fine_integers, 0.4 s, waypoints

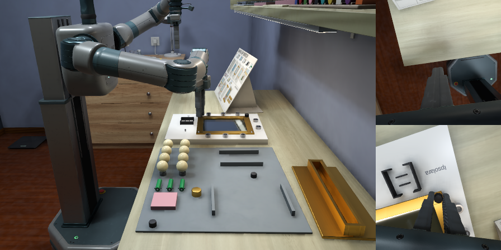R 530 -48 46, 0 0 -100, 44 90 0, 18. L 402 340 301, 0 0 -100, 0 -100 0, 0. Base. Camera 557 -1406 512, -6 93 -36, 100 5 -3
52983,-4776,4555,-7157,-30545,28,1783,40235,33972,30099,31376,54,43,0,0,0,0

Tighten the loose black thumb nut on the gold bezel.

53022,-4788,4584,-17052,-26355,78,1176,40252,33965,30109,31391,53,41,20,2,-15,3
